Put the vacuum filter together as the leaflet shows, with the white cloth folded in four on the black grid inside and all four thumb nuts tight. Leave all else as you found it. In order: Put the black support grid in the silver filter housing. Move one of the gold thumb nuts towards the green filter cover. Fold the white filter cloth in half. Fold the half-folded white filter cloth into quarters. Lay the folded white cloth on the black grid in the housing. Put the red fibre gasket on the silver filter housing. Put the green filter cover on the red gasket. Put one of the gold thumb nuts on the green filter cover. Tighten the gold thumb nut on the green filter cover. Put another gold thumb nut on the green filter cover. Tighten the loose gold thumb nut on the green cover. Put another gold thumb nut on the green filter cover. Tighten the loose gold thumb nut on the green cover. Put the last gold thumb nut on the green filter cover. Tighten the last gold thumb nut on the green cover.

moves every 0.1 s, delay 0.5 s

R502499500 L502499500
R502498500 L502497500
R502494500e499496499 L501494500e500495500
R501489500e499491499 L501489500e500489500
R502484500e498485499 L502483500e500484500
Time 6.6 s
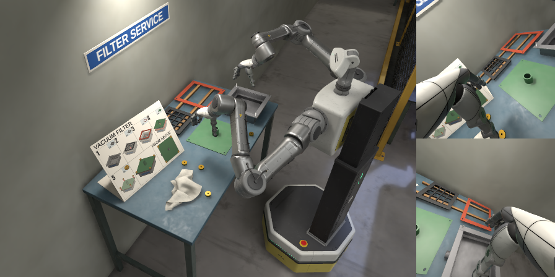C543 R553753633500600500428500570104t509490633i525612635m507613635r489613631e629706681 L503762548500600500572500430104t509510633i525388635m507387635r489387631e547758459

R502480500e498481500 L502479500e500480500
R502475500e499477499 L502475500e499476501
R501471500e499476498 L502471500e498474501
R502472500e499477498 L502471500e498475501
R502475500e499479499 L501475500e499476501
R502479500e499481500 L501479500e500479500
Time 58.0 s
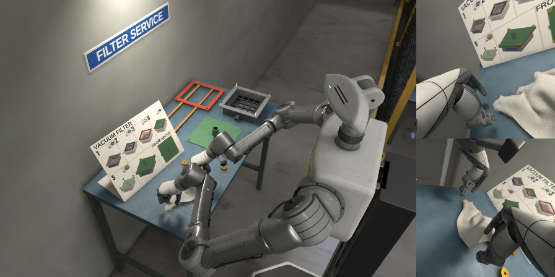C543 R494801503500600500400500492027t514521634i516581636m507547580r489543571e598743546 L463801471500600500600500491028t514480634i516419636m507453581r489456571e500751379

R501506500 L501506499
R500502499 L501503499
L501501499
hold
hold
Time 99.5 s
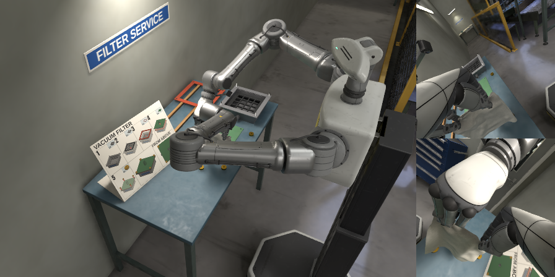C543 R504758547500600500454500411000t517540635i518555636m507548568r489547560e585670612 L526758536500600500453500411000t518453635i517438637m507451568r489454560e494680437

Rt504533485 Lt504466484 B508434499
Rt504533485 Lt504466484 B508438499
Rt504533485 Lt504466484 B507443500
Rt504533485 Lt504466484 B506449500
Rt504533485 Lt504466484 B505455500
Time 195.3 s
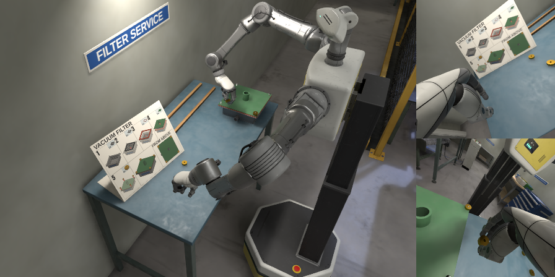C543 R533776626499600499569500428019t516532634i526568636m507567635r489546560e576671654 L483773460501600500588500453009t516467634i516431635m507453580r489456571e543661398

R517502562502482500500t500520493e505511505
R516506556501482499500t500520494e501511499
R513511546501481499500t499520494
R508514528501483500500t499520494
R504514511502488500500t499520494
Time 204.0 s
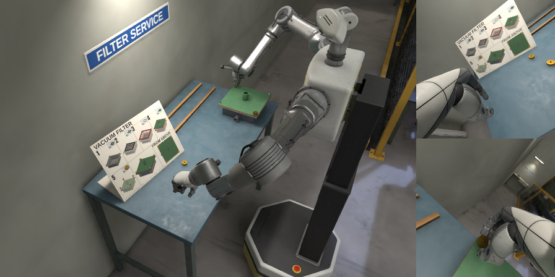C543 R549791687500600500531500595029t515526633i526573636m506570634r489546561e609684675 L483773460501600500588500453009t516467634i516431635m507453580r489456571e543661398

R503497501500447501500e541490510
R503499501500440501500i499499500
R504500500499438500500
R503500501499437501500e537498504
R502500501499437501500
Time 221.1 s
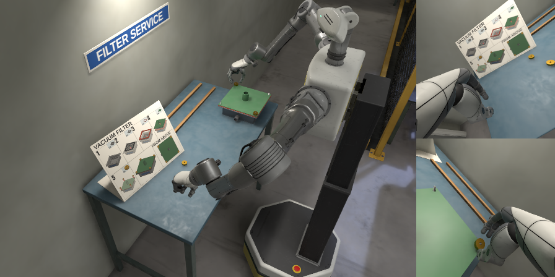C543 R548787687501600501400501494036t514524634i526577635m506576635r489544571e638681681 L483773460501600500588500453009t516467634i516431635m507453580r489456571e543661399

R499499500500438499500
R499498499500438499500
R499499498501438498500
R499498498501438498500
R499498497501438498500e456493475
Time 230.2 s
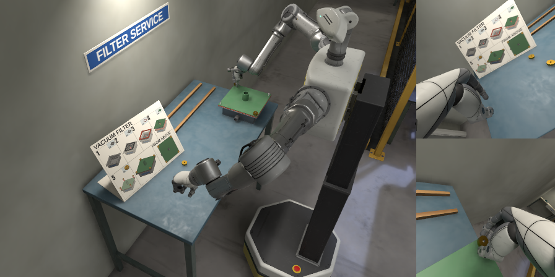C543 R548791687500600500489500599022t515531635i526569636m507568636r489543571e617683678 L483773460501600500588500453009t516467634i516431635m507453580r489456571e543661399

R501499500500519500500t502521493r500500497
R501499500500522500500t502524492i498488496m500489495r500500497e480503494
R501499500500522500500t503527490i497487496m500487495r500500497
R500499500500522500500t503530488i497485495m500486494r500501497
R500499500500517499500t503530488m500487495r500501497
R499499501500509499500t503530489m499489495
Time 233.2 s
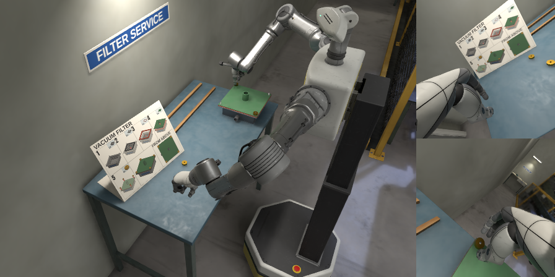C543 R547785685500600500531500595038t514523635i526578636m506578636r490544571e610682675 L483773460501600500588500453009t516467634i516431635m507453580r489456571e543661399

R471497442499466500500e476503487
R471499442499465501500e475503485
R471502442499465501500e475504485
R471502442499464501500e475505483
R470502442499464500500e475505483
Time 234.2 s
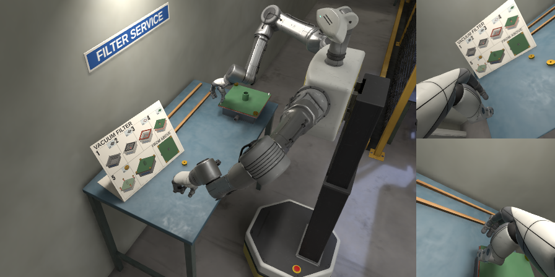C543 R516779625501600501423500564039t514523634i526578636m506578636r490544571e585680662 L483773460501600500588500453009t516467634i516431635m507453580r489456571e543661399

R476514454498477501500e476515473
R477515455499478501500e476515470
R477516455499479501500
R477516456499479501500
R477517456499479501500
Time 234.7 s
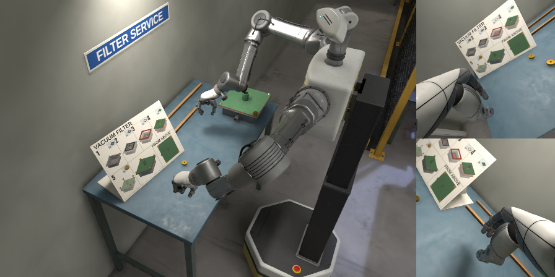C543 R501783596501600501401501512039t514523634i526578636m506578636r490544571e571682650 L483773460501600500588500453009t516467634i516431635m507453580r489456571e543661399

R477516456499479501500
R477516455499480500500
R477515456499480501500
R477515456499479501500
R480513462499482501500
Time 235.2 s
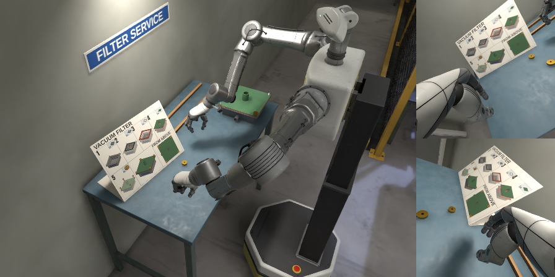C543 R490790575501600501403501477039t514523634i526578636m506578636r490544571e561688636 L483773460501600500588500453009t516467634i516431635m507453580r489456571e542661399

R484508471500487501500
R492504483500493501500
R497500494
hold
hold
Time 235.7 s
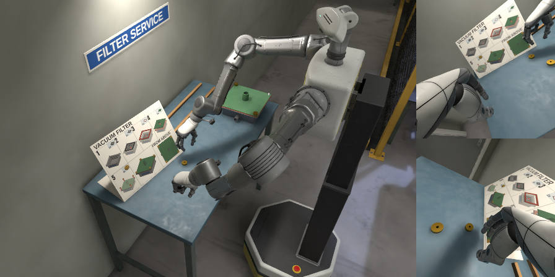C543 R477800550501600500420501440039t514523634i526578636m506578636r490544571e549695606 L483773460501600500588500453009t516467634i516431635m507453580r489456571e543661399

hold
R503502497
R505506494
R508513491
R508517491
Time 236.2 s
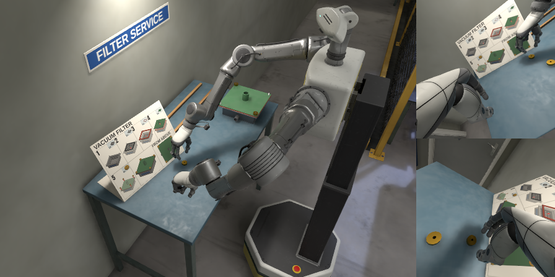C543 R473802544500600500426501433039t514523634i526578636m506578636r490544571e548696599 L483773460501600500588500453009t516467634i516431635m507453580r489456571e543661399

R507519493
R504516497
R502511500
R502507501
hold
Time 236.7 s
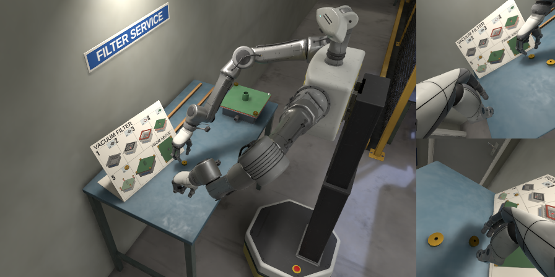C543 R475806541501600500426501433039t514523634i526578636m506578636r490544571e549701597 L483773460501600500588500453009t516467634i516431635m507453580r489456571e543661399

hold
hold
Rt500503500i500498500m500498500
Rt501506500i500494500m500495500
Rt502510500i500491500m500491500
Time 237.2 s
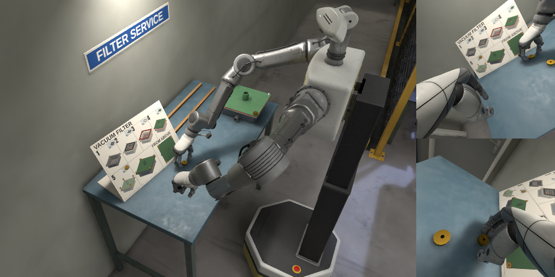C543 R475812540500600500426500433039t514523634i525578636m506578635r490544571e550706595 L483773460501600500588500453009t516467634i516431635m507453580r489456571e543661399

Rt502512500i500489500m500490500
R502501500t500505499i500497499m500498499
Rt501513496i499494498m500495498r500500498
Rt502520493i498491497m500493496r500500497
Rt502521493i498489497m500491497r500500497
Rt501520494r500500497
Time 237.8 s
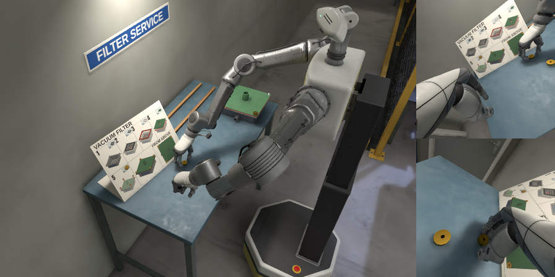C543 R475812540500600500426500433030t515527635i526573636m506573636r490544571e550706596 L483773460501600500588500453009t516467634i516431635m507453580r489456571e542661399

Rt501519494r500500497
Rt501519494m500494497r500500497
Rt501519494i499489497r500500497
Rt501519494r500501497
R503499502500499500500t501519494r500501497
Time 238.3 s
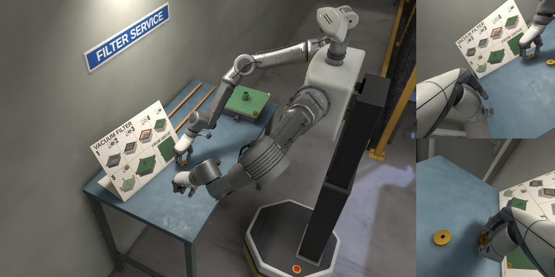C543 R475813540500600500426500433019t516533634i525570635m507567634r490544568e550706595 L483773460501600500588500453009t516467634i516431635m507453580r489456571e542661399

R505493506500495500500t501519494
R508484513500490500500t501519494r499501498
R513469524500483500500t501517495i498490497m500495498e497470525
R519459534500476500500t501519494i498489497m499493498r499502499e498462533
R523457543499468500500t501519494
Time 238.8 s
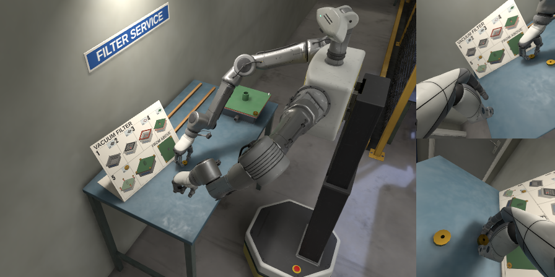C543 R475813540500600500426500433019t516533634i526569635m507567634r490544563e550707595 L483773460501600500588500453009t516467634i516431635m507453580r489456571e542661399

R525461547499463499500t501519494e504472529
R527467550500460498500t501519494e508488529
R528471552500458498500t501519494e511500528
R529473554500458498500t501519494e511505525
R529473555501459498500t501518494i498488496e508504519
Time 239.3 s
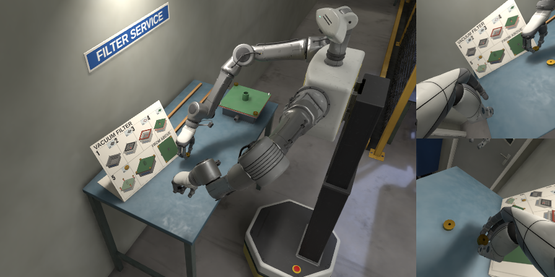C543 R481800550499600501448500415019t516533634i526570635m506567634r489546560e550692610 L483773460501600500588500453009t516467634i516431635m507453580r489456571e543661399

R529476556501459498500t500518494e505503512
R529478556501458498500t500518494e503500507
R530485556501458498500t500519494e502501505
R530491557501459498500t500519494e502502505
R531497558501459498500t500518494e504502507
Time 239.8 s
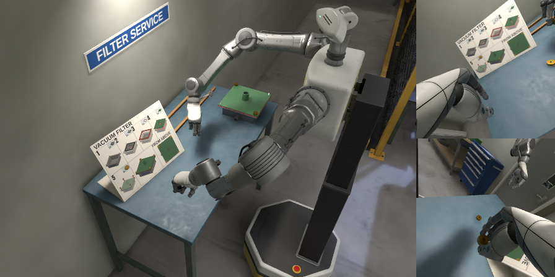C543 R493784576498600499516500401018t516533634i526570636m506567634r488547560e555687626 L483773460501600500588500453009t516467634i516431635m507453580r489456571e543661399

R531500558502459498500t500518494e504500508
R532502558502460498500t500519494e505495510
R530502556501460499500t500519494e508490512
R527506549501460499500t500518494e509494512
R521511539501462499500t500518494
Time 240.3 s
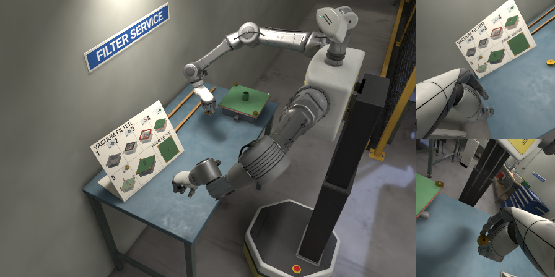C543 R506777601498600499573501431018t516533634i526570635m506566634r488547560e558685632 L483773460501600500588500453009t516467634i516431635m507453580r489456571e543661399

R513514523502471499500t500518494
R505512509502482499500t500518494
R502507501501491500500t500518494m501494497
Rt500518494
Rt499512496i499492497m500497498
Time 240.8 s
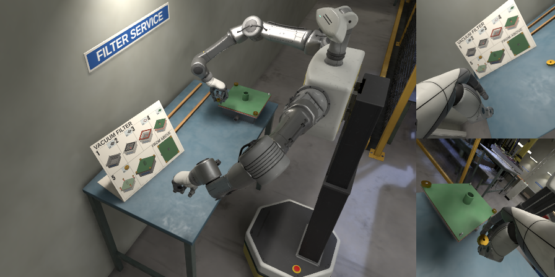C543 R521780631499600499600501502018t516533634i526570635m506566634r488547560e564681641 L483773460500600500588500453009t516467634i516431635m507453580r489456571e543661399

R502499501t499512497i498492498
R502500501t499512497
R502502504t499513497
R502504507t499513497
R502506510t499513497
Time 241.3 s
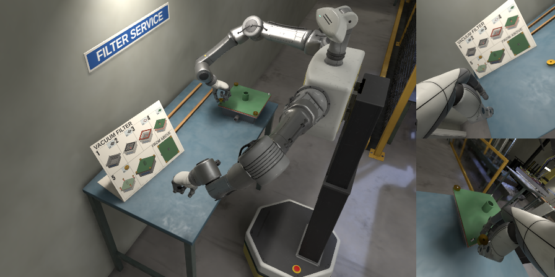C543 R523784635500600500597500525019t516533634i526570635m507567634r488547560e563681640 L483773460501600500588500453009t516467634i516431635m507453580r489456571e543661399

R502506509t498513496
R502503506t498513496
Rt498512496
Rt498512496
R501499500t498512496
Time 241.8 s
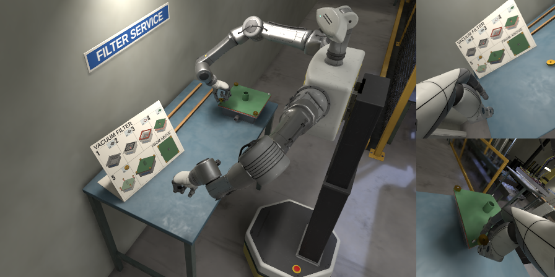C543 R523786637500600500597500525019t516533634i525570636m506567634r488547560e563683640 L483773460501600500588500453009t516467634i516431635m507453580r489456571e543661399

Rt498512497
Rt498512497
R502501501t498512497
R501502500t498513496
R501502500t498513496
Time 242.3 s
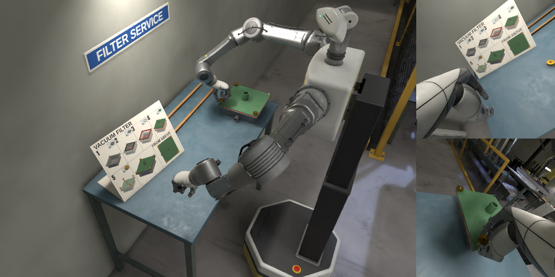C543 R523787639500600500597500525019t516533634i525570636m506567634r488547560e564684640 L483773460501600500588500453009t516467634i516431635m507453580r489456571e543661399

R501502500t498512496
R502502500t497512496
R502502500t497512496
R501502500t497512497
R501502500t497512497
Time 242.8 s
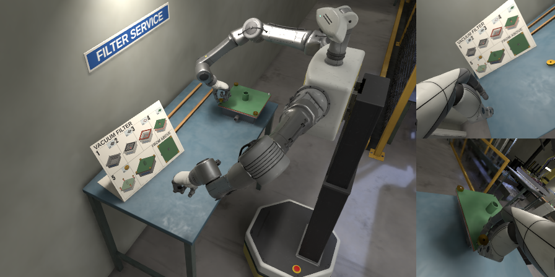C543 R523788639500600500597500525019t516533634i525570636m506567634r488547560e563685640 L483773460501600500588500453009t516467634i516431635m507453580r489456571e543661399

R501502500t497512497
R502502500t497512496
Rt497512496i499491497
Rt497512496
Rt497512497
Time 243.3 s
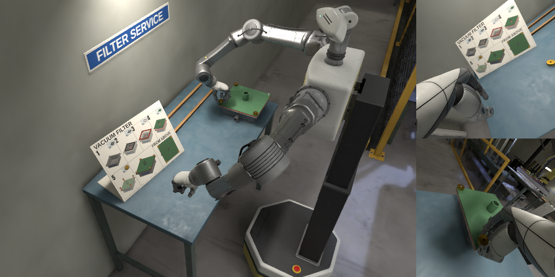C543 R523789639500600500597500525019t516533634i525570636m506567634r488547560e563686640 L483773460501600500588500453009t516467634i516431635m507453580r489456571e543661399

Rt497512497i499492498
R501499501500499500500t497515496i499491498m500495499
R501500501500491500500t497517495i499490497m500495498
R502500501500481500500t497518495i498488497m500494498e500500500
R502500501500471500500t497518495m500493498
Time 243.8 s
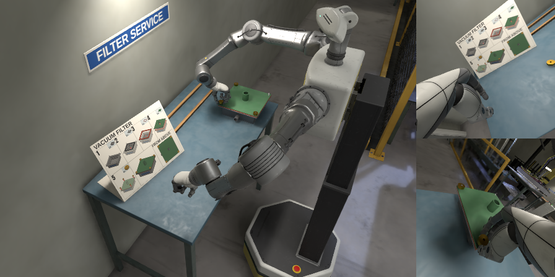C543 R523790639500600500597500525019t516532634i526570635m506567634r488547560e563687640 L483773460501600500588500453009t516467634i516431635m507453580r489456571e543661399

R502500501500466500500t498520493i498487496m500492497
R502500501501471500500t498524491i498486495m500491496
R502500501501480500500t499526490i498484494m500490495
R501500502500489500500t498526490m500492496
R500500502500498500500t498525491m500493497
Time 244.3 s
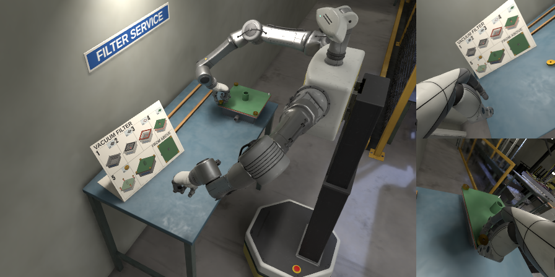C543 R523791639500600500591500542019t516533634i526570636m506566634r488547560e563685640 L483773460501600500588500453009t516467634i516431635m507453580r489456571e543661399

R500500502500512501500t498525491
R500500502500526501500t498525490
R499500503500541500500t498525491
R499500503500553500500t498526491
R499500503500558500500t498526491
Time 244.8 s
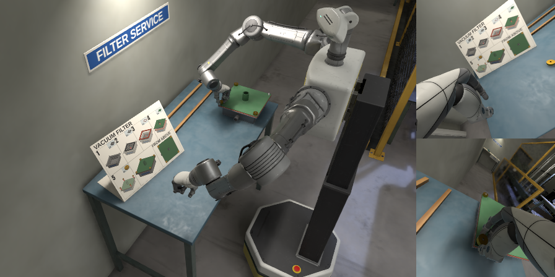C543 R524791638500600500569500573017t516534634i526570635m506564633r488547560e563681639 L483773460501600500588500453009t516467634i516431635m507453580r489456571e543661399

R500500503500559501500t498525491
R500500504500560501500t498525491
R501500504500560501500t498525491
R502500504499560501500t498525491e527512528
R502500504499560501500t498525491
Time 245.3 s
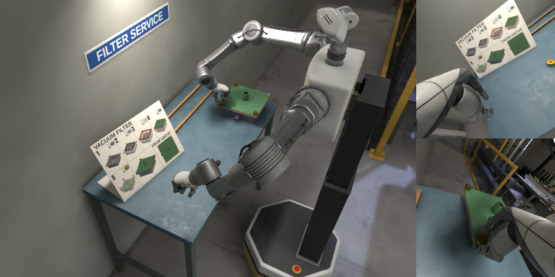C543 R523791638500600500598500518017t516534634i527569635m506565634r488547560e565692641 L483773460501600500588500453009t516467634i516431635m507453580r489456571e543661399

R503500505499560500500t498525491
R504500504499560500500t498525491
R504500504499560501500t498525491
R504500503499560501500t498525491
R505500503499561501500t498525490e549488528
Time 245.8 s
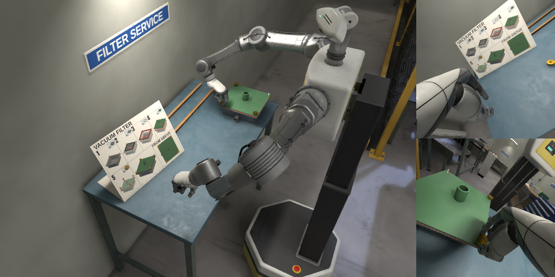C543 R522791639500600501566501425017t516534634i527570635m506564634r488547560e578699654 L483773460501600500588500453009t516467634i516431635m507453580r489456571e543661399

R505500502499561501500t498525490e539483521
R505500501499560501500t498525490i496483494e528476514
R504499499499559501500t498525491e507469505
R504499498499559501500t498525491e484461495 Le499503500
R503499497499559502500t498525491e469462486
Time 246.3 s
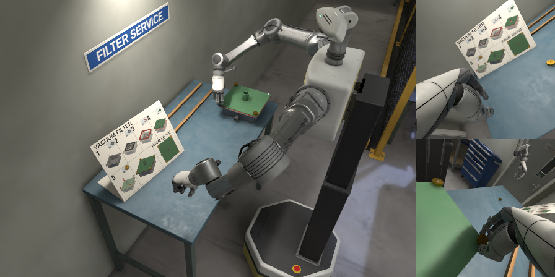C543 R522791640501600501479502402017t516534634i527569635m506564633r488547560e597697668 L483773460501600500588500453009t516467634i516431635m507453580r489456571e543661399

R503499499500560500500t503528490i498487496m500493497e471481486
R502499499501560501500t503528490i498486496e482508492
R503499499501560499500t503528490i498487496
R503499499501560499500t503527490
R501500498501560499500t503525491
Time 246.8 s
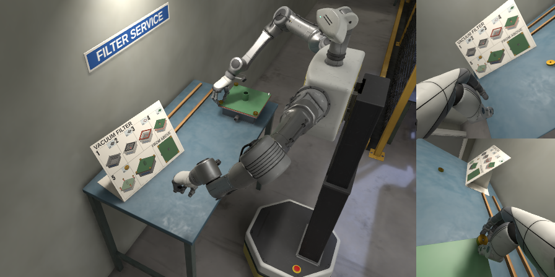C543 R523791640500600499402500480017t516533634i526569635m506563633r488547560e602678672 L483773461501600500588500453009t516467634i516431635m507453580r489456571e543661399

R500500498501558499500t502524492m500494497e464518476
R500500498501549499500t502524492i498488496
R500499499501537499500t502518494i498491497m500496498
R500500500501522499500t500506498i499497499m500498499
Rt500499500i500499500m500499500
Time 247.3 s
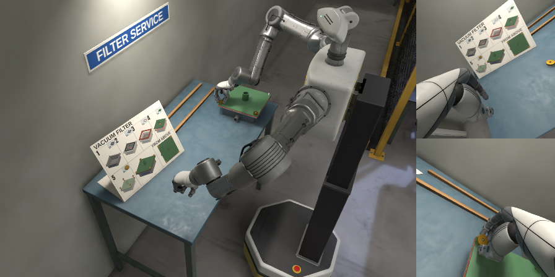C543 R524791640500600499426501567017t516533634i526569635m507563634r488547560e594682668 L483773460500600500588500453009t516467634i516431635m507453580r489456571e543661399

R500499500i500501500m500501500
Rt500499500
Ri500501500m500501500
Rt500498500i500503500m500502500
Rt500497500i500504500m500504500
